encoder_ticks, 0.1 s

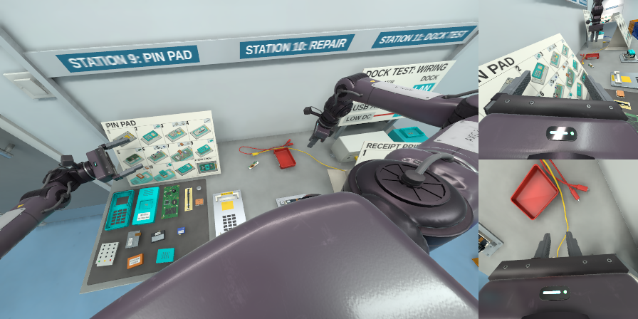R joints 74 95 -92 88 -68 5 -131, 359 -574 121, 8 5 -100, 57 -82 0, 31. L joints 66 41 -98 56 13 68 -123, 622 122 212, 9 -99 -7, -96 -7 -28, 110. Torso joints 791. Base. Camera 117 -38 690, 48 -29 -83, -51 -86 0
2892,3124,999,3044,1278,2111,554,31,2798,2513,937,2690,2192,2818,646,110,791,0,0,2048

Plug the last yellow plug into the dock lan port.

2881,3065,1010,3065,1286,2099,515,31,2799,2514,937,2691,2192,2817,646,110,791,0,0,2048
